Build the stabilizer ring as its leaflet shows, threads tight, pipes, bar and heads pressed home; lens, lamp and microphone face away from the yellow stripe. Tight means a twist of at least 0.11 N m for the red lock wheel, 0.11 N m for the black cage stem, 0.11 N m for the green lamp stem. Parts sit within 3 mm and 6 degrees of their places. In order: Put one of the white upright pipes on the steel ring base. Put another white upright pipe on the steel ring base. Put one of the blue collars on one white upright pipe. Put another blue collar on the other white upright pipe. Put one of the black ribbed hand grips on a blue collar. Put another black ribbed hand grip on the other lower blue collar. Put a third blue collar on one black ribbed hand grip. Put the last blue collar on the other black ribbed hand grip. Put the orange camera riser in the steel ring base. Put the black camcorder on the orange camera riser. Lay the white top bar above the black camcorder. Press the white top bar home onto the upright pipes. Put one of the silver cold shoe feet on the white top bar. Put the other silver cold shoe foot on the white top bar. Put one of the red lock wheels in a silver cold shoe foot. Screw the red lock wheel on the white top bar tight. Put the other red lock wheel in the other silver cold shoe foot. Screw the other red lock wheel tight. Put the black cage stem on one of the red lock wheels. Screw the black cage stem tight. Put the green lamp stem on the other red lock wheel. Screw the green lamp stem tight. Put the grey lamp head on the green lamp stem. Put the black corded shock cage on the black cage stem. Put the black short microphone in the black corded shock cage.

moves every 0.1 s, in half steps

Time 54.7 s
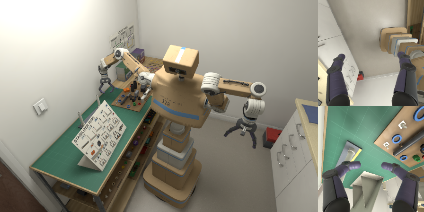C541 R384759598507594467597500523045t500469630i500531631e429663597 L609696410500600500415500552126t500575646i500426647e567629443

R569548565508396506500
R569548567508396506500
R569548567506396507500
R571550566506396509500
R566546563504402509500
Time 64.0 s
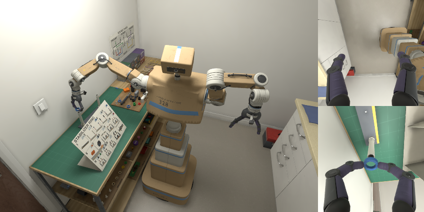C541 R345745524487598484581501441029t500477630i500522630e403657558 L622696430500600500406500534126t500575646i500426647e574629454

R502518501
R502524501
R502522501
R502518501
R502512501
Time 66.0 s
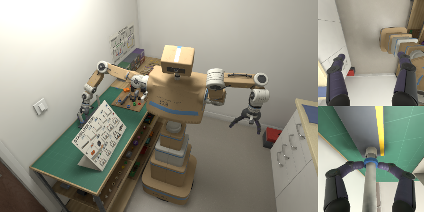C541 R344779524472588463581501441029t500477630i500522631e400677568 L622696430500600500406500534126t500575646i500426647e574629454

R502518501
hold
R502500501
hold
hold
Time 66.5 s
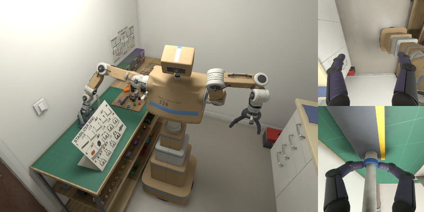C541 R344783524471588463581501441029t500477630i500522631e399679567 L622696430500600500406500534126t500575646i500426647e574629454

Rt500501500i500497499
Rt500499500i500499500
Rt500498500i500502500
Rt500496500i500505500
Rt500493500i500509500
hold
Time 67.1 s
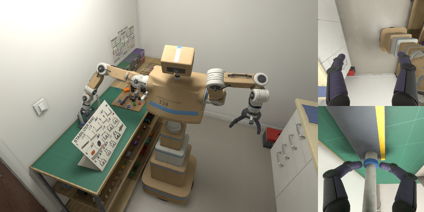C541 R344783524471588463581501441040t500471630i500528631e399679567 L622696430500600500406500534126t500575646i500426647e574629454

Ri500505500
Rt500499500i500501500
R505486505500496500500
R509472512501488498500
R523464533507466496500
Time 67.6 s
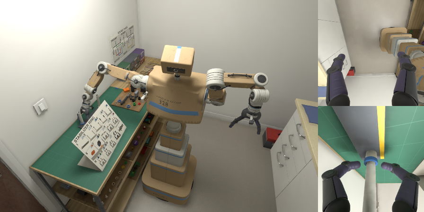C541 R345780525475589462584501446045t500469630i500531631e400677568 L622696430500600500406500534126t500575646i500426647e574629454

R541466564513434495500
R555470585519412493500
R561472592521402494500
R563472593522400498500
R565472593521398503500
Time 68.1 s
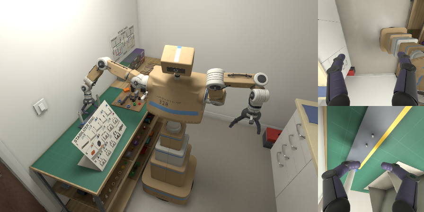C541 R360774547505596471597502523045t500469630i500530631e402667567 L622696430500600500406500534126t500575646i500426647e574629454

R567472592520398507500
R567474592521398511500
R568474594518398514500
R570474593516398514500
R564474587512406515500
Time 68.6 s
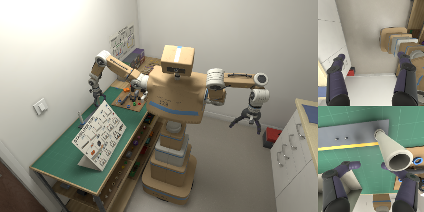C541 R375768569509599494549501587045t500469630i500530631e405653558 L622696430500600500406500534126t500575646i500426647e574629454

R557478576506418517500
R545482561504434514500
R531488541503456510500
R519492524501476504500
R509496510501490502500
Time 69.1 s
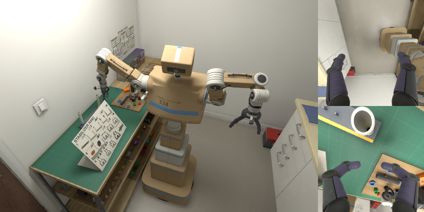C541 R385765583500600500500500600045t500469630i500530631e407648556 L622696430500600500406500534126t500575646i500426647e574629454

hold
R502496501
hold
B500501495
B502505481
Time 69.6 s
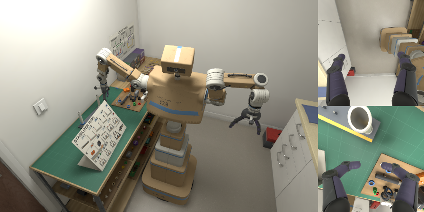C541 R386765584500600500500500600045t500469630i500530631e407648557 L622696429500600500406500535126t500575646i500426647e574629454

B504511463
B506515449
B506516444
B505514448
B504511459
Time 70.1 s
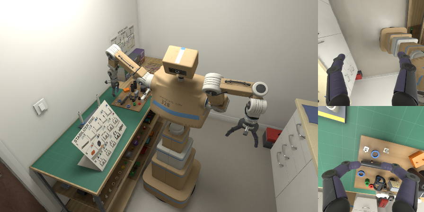C541 R405764604500600500518500598045t500469630i500530631e420648572 L610696410500600500414500550126t500575646i500426647e568629443

B502506478
hold
hold
hold
hold
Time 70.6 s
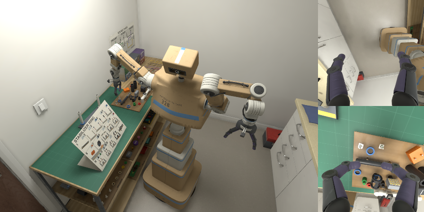C541 R408765607500600500520500598045t500469630i500530631e424648576 L608696408500600500415500553126t500575646i500426647e566629441

R504518499
R502542501
R501570502
R499582502
R501570502
